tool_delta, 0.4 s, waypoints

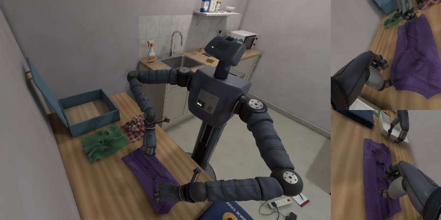R -11 781 585, 0 100 2, 13 2 -99, 36, tips 15 21 124, 21 72 125, 4 73 125, -12 73 122, -28 75 109. L 70 788 330, -10 99 3, 94 10 -34, 36, tips 15 -21 124, 21 -72 125, 4 -72 125, -13 -73 122, -28 -75 109. Base. Camera 1690, 5 62 78, 100 -9 0

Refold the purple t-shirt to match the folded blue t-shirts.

R569582499504499462501t500500500i500500500m500500500r500500500l500500500 L469494513504506554499t500500500i500500500m500500500r500500500l500500500 B500500500
